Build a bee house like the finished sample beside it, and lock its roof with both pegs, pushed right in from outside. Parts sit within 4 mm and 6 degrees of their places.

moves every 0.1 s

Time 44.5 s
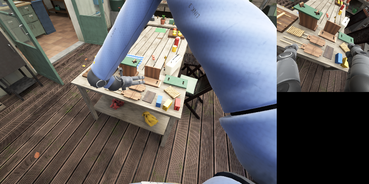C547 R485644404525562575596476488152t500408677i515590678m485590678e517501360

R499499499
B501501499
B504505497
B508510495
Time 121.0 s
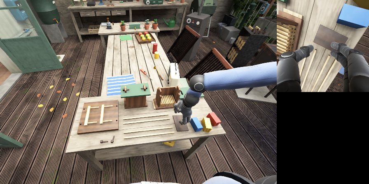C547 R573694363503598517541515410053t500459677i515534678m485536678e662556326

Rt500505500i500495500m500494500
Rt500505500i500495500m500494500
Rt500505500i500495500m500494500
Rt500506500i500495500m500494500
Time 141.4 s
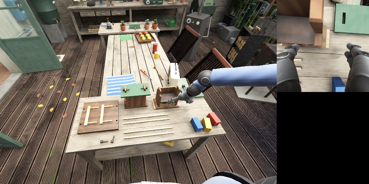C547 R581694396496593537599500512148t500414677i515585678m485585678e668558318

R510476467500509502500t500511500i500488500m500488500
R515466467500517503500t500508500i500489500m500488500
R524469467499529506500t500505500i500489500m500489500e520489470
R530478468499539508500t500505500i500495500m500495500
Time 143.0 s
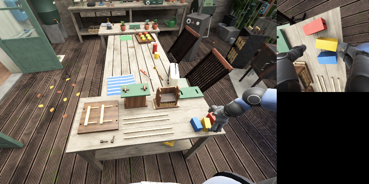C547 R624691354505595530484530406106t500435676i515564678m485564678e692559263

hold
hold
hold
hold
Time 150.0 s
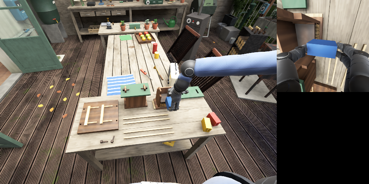C547 R557683387497598522511522403085t500443676i515550678m485550678e654556334

R477496513493500499500
R481495516494500499500
R487497517
R491498518
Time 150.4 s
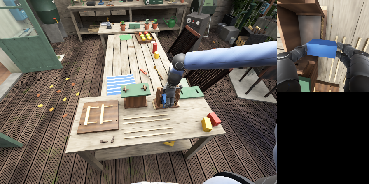C547 R551682393498599515512515402085t500443676i515550678m485550678e644554343

R494499516
R495499513
R496500508
R498501503
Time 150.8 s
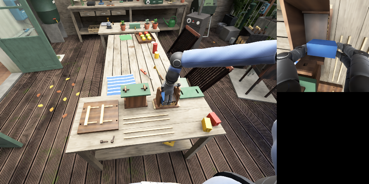C547 R549683399498599515512515402085t500443676i515550678m485550678e641555346

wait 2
Rt500510500i500491499m500491499
R499499499t500503500i500497500m500497500
Rt500499500i500501500m500501500
Rt500498500i500502500m500502500
Rt500497500i500504500m500503500
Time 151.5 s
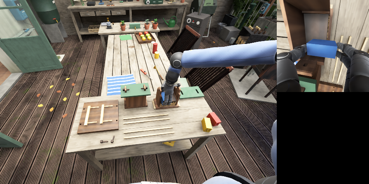C547 R549683399498599515512515402088t500441676i515551678m485551678e641555346

Rt500496500i500504500m500504500
Rt500490500i500512500m500513500
Rt500493500m500511500
Rt500498500
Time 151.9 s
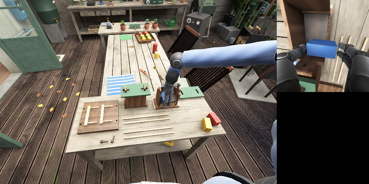C547 R549683399498599515512515402106t500433676i515561678m485561678e641555346

hold
hold
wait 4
R499495498506500500500
R500490497513500501500
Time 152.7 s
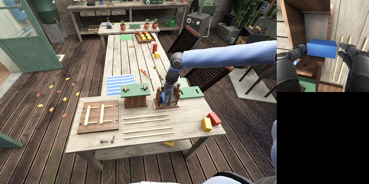C547 R549683399498598518512518402107t500434676i515564678m485563678e642555345

R500487495518500502500
R500487496519500502500e523503481
R499490501515500502500
R498493508510500501500
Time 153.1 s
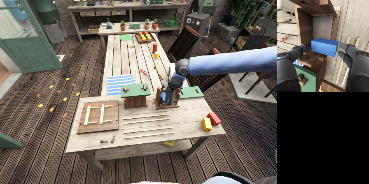C547 R549678399496591541511541409107t500434676i515564678m485563678e649556339

R497497512505500500500
R497499514
R497499514
R498498512
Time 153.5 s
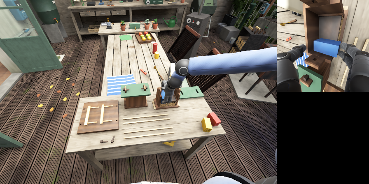C547 R548678405496589544511545411107t500434676i515564678m485564678e649557340

R498498507
hold
hold
hold
R499499502
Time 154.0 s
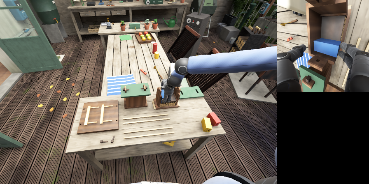C547 R548678407496589544511545411107t500434676i515564678m485564678e648557340

R498499504
R498498504
R499498501
hold
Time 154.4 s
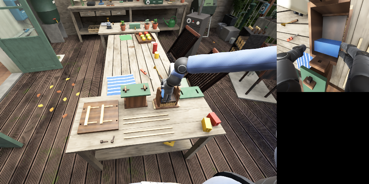C547 R548678409496590544511545411109t500434676i515566678m485566678e648557341

hold
Ri500498500
Rm500498500
R499498498i500497500m500497500
R500497492498500500500
R501495485496500500500
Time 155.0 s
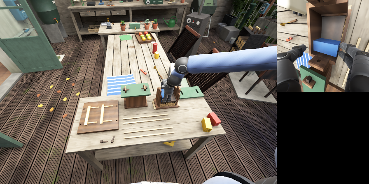C547 R548677407495590543511543410106t500435676i515563678m485563678e648557340

R502495481495500500500i500499500m500499500
R503496481494500499500i500501500m500501500e503494499
R502500486493500499500e497494501
R500505492492500499500
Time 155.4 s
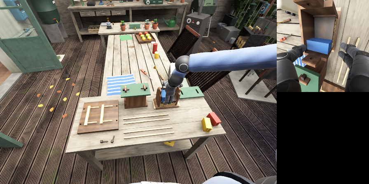C547 R550677400496594535511535407107t500435676i515564678m485564678e648554340

R499508496494500499500
R499508498496500499500
R500506499498500500500
R500504498
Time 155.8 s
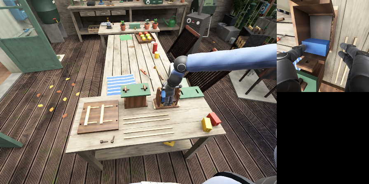C547 R550681399496595530511530405107t500435676i515564678m485564678e647555342

R500501494
R500499491
R500498490
R500499489
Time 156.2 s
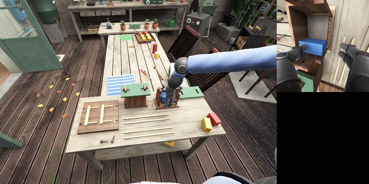C547 R550681396496595530511530405107t500435676i515564678m485564678e648556341

R500499489
R500499489
R500499489
R500499490
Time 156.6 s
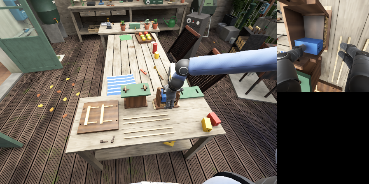C547 R551681392496595530511530405107t500435676i515564678m485564678e649557339

hold
R499498497
hold
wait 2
R498496504
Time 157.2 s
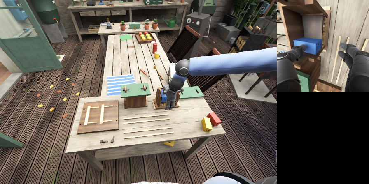C547 R551681392496595530511530405107t500435676i515564678m485564678e650557339

R496494510
R496494515
R497497515e496496505
R498500512e497497504
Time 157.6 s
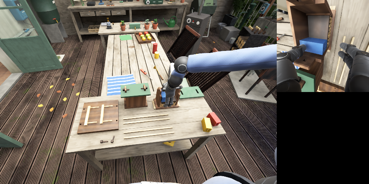C547 R549680398496595529511530405107t500435676i515564678m485564678e647556341

R498501508e497501502
R499503503e500505500
R499504500
hold
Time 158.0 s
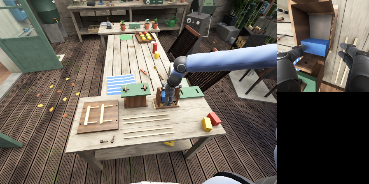C547 R549681399496595530511530405107t500435676i515564678m485564678e646555342

hold
hold
R500500496
R500499493t500500501
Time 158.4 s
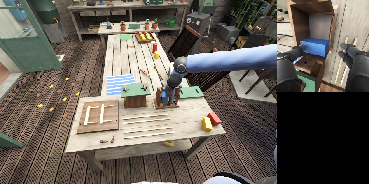C547 R549681399496595530511530405108t500433676i515564678m485564678e647556342

R500499490
R500499490
R500499491t500502500
R500499491t500503500
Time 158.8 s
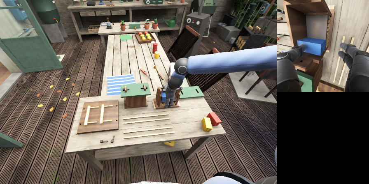C547 R550681395496595530511530405108t500433677i515564678m485564678e648556341

R500499491
R500500491
R500500491t500503500
R500499491
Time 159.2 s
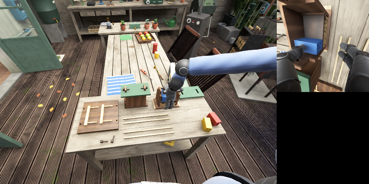C547 R550681392496595530511531405108t500434677i515564678m485564678e649556340

hold
hold
hold
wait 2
R499498502505500500500
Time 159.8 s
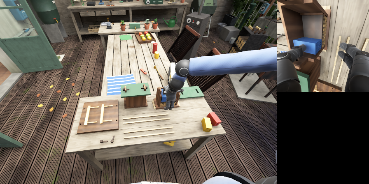C547 R550681391496595530511530405107t500435676i515564678m485564678e649556339

R498497505510500501500
R498500508512500501500
R498503510513500502500t500499500
R497505510514500502500e511512488
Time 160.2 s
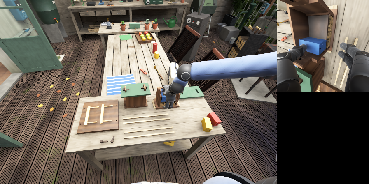C547 R550682395495589544511545411105t500436677i515564678m485564678e652560336

R498506510514500502500t500498500e512514486
R498506510514500502500
R498507509513500502500t500499500
R498505507511500501500
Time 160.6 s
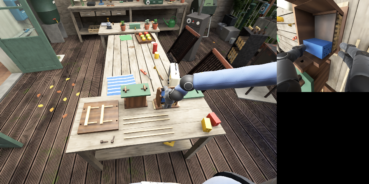C547 R549686400493580560509560421107t500435677i515564678m485564678e656567332

R499505505507500501500
R499505502504500501500
R499504499
R500502495
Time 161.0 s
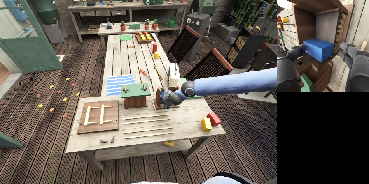C547 R549688402493575565508566425107t500434677i515564678m485564678e657571330

R500500492
R500499491
R500499491t500502500
R500499492
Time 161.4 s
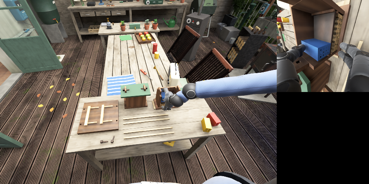C547 R549689399492575565508566425109t500433676i515564678m485564678e658571329

R499499491
R499499491t500503500
R500499491
R501499491
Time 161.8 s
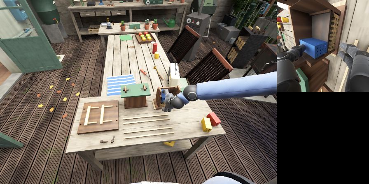C547 R550689396492575566508566425108t500433676i515564678m485564678e660572327

R500499491
Rt500503501
hold
R499499499t500504501
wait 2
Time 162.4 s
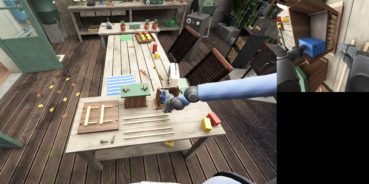C547 R550689394492575566508566425107t500434677i515564678m485564678e660572326

R499496503
R498492508
R497493513t500503500e496494506
R497496515t500499499e495493508
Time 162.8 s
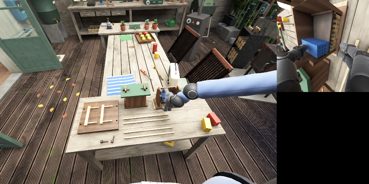C547 R549687398492575565508566425104t500437677i515564678m485564678e659570328

R498498514e496497505
R498500510t500497500
R498502505
R499504501
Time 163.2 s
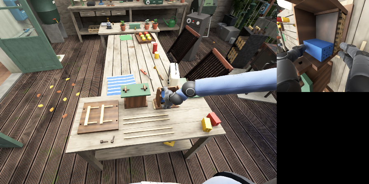C547 R549688402492575565508566425107t500434677i515564678m485564678e657570330

R499504499
R499504498
R499503496
R500502494t500502500
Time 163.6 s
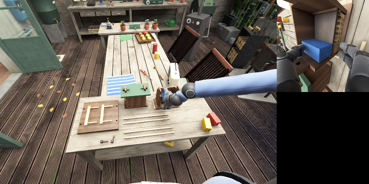C547 R549689401492575566508566426111t500431676i515564678m485564678e657571330

R500501492t500504500
R500500491t500506500
R500500491t500507500
R500500492t500508501
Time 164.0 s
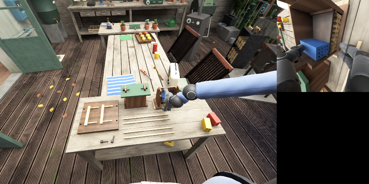C547 R549689398492575566508566426111t500431676i515564678m485564678e659572329

Rt500508501
Rt500509501
hold
Rt500509501
Rt500510501
hold
Rt500510501
Rt500510501
R499500497t500511501
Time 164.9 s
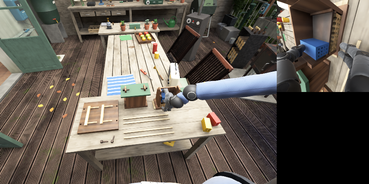C547 R549689398492575566508567426109t500433676i515564678m485564678e659572328

R500493497
R499486498497499499500t500511501
R498481502493499499500
R498479505489500499500t500501500e490476515
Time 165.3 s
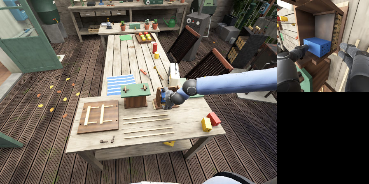C547 R549684398492578562510562422098t500443677i515564678m485564678e658569329

R499479506487501498500t500493499
R499479507486501497500t500492499
R499481510488501498500
R498483513491500498500t500497500
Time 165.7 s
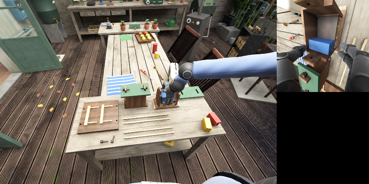C547 R550677401494588547510548413106t500436676i515564678m485564678e653559335

R498487515t500498500
R497490514
R497495507
R499497502
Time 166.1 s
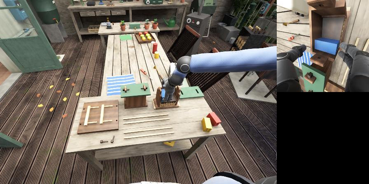C547 R549674406495589545511545412107t500435676i515564678m485564678e650556338

hold
hold
hold
R498499502
R498499504
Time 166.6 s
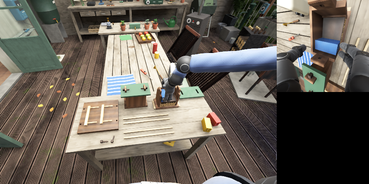C547 R549674407495589545511546412107t500434676i515564678m485564678e650556339

R498499505
R499498505
R499495502
R499492500
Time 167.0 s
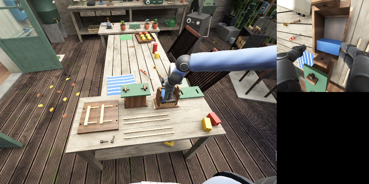C547 R549673408495589545511545412109t500434676i515565678m485565678e650556339

R499491499
R499490500i500498500
R499490500m500498500
R499490500m500497501
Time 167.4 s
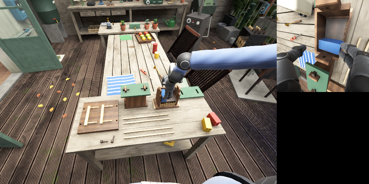C547 R549670409495589545511545412109t500435676i515566678m485566678e650554339

R499491500i500497501e502496499
R500491500e502495498
R500492500e502497497
R499491501i500496500m500496500e502497499
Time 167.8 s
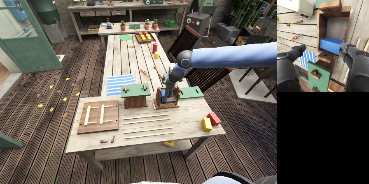C547 R549667409495589545511545412108t500434676i515565678m485565678e650552338

R499492502
R499491503
hold
hold
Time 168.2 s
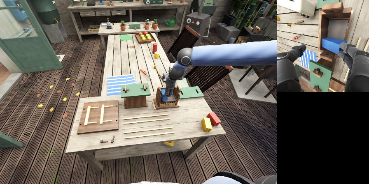C547 R549665410495589545511545411107t500434676i515564678m485564678e650551339

hold
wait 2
R500502495
R501506491
R502508489
